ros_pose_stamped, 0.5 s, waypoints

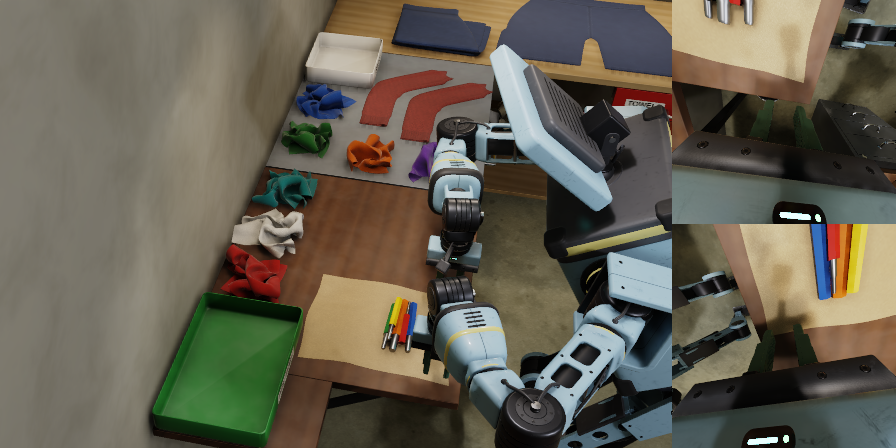R 375 29 62, 1 1 -100, 100 0 1, 27. L 374 279 77, 1 1 -100, -100 5 -1, 29. Base. Camera 399 1349 1387, 13 -74 -67, -98 -20 3
right_pose: {position: {x: 0.3752, y: 0.0295, z: 0.0619}, orientation: {x: 0.707, y: 0.707, z: 0.007, w: 0.003}}
right_gripper: {position: 0.0271}
left_pose: {position: {x: 0.3744, y: 0.2786, z: 0.0768}, orientation: {x: -0.691, y: 0.723, z: 0.000, w: 0.005}}
left_gripper: {position: 0.0291}
base: {forward: 0.0000, left: 0.0000, turn_left: 0.000}

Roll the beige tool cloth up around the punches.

right_pose: {position: {x: 0.3674, y: 0.0174, z: 0.0299}, orientation: {x: 0.707, y: 0.707, z: 0.005, w: 0.002}}
left_pose: {position: {x: 0.3699, y: 0.2392, z: 0.0281}, orientation: {x: -0.707, y: 0.707, z: -0.002, w: 0.005}}
base: {forward: 0.0000, left: -0.0002, turn_left: 0.000}
